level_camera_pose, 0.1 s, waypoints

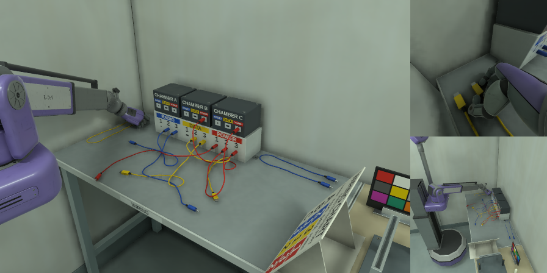R -331 662 1438, -7 80 59, 99 12 -4, 12, tips 17 26 104, 17 70 106, 6 37 87, -9 31 78, -18 32 70. Base. Camera 1423, -1 46 89, 100 2 0
R417665610493580559599512496012t500500500i500500500m500500500r500500500l500500500 B500500500

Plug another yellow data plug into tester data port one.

R417667610492580559599513496005t501504500i501493499r500500499l500500501
